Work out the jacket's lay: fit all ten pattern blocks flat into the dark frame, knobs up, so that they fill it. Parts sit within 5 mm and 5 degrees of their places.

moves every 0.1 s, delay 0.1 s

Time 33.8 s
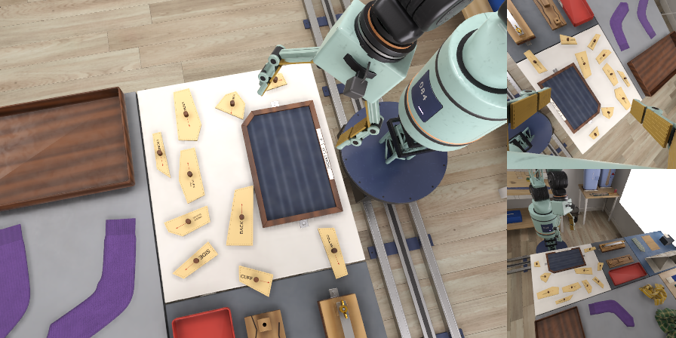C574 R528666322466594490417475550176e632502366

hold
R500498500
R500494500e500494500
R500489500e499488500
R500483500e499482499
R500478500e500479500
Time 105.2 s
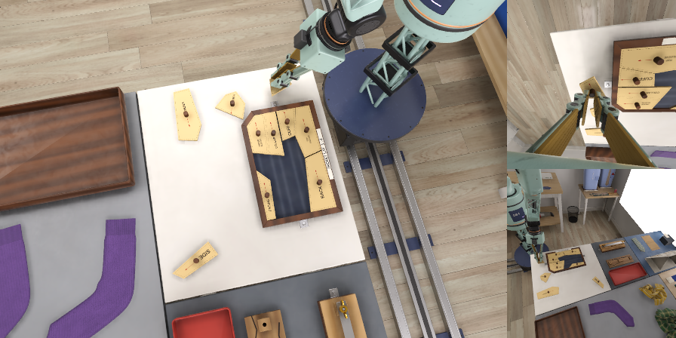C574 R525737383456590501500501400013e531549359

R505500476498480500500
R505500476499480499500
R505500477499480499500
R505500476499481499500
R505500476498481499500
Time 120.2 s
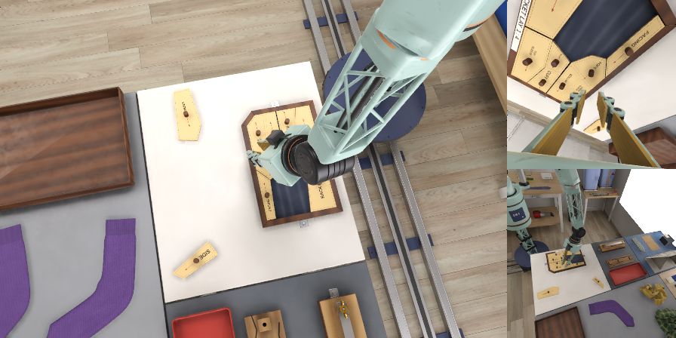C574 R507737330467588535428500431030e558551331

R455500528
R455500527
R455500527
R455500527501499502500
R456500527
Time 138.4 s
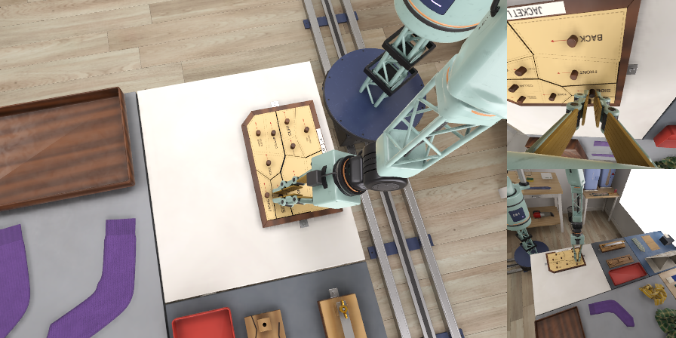C574 R525746299446584500498499400013e579558314

R500500500500500500510
R500500500500500500508
hold
hold
R500498500
R500486500
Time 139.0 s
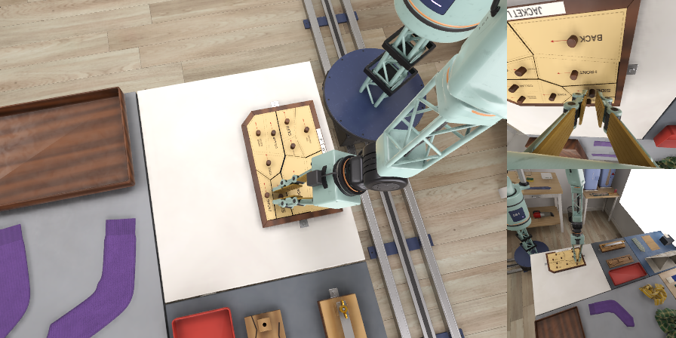C574 R525746299446584500498499400021e579558314

R501471500501500500509
R506459500
R513454500
R520452500
R524454501501500500500
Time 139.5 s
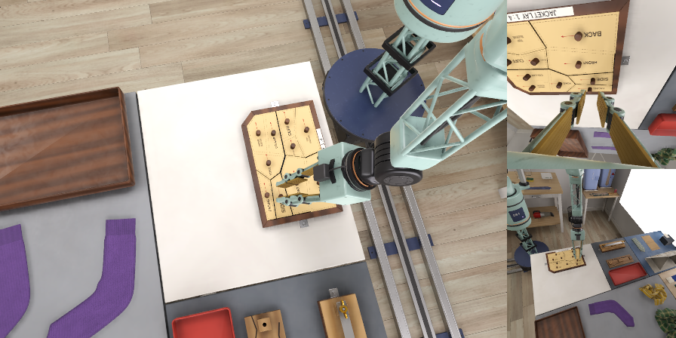C574 R528731299446584500499499400030e583544319

R522464501
R518474501
R511487501
R504496500
hold
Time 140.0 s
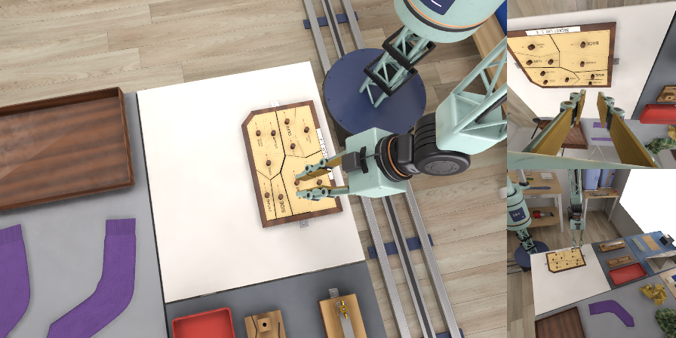C574 R538714299446584500499500400030e594527324

hold
hold
hold
hold
hold
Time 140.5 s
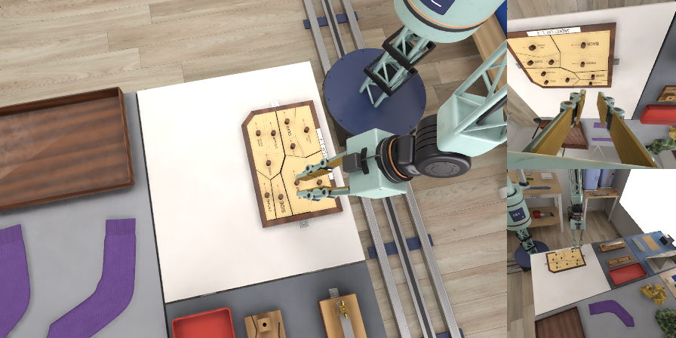C574 R538714299446584501499500400030e594528323

hold
hold
hold
hold
hold
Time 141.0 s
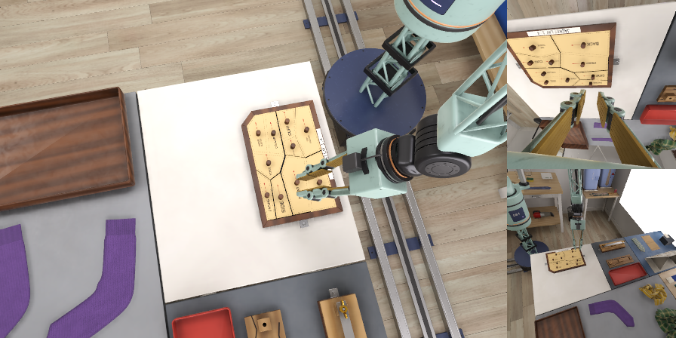C574 R538714299446584501499500400030e594528323

done
